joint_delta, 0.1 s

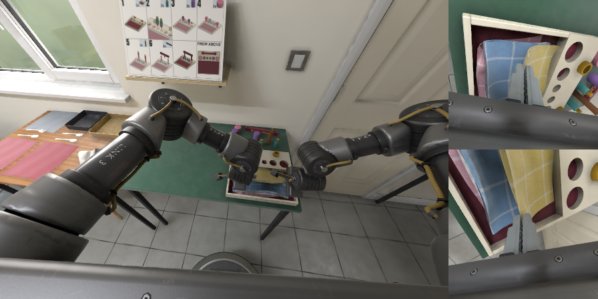R joints 91 33 -124 127 -64 -43 96, 465 -251 851, 42 -4 -90, 90 -9 43, 2. L joints 89 -11 -116 96 -69 -29 102, 484 -50 850, 43 -4 -90, 90 -10 43, 2. Torso joints 752. Base. Head 3 49. Camera 128 3 1445, 66 3 -75, 5 -100 0

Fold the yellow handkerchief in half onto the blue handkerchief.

R487490485517495464530498 L490494492520492476530498
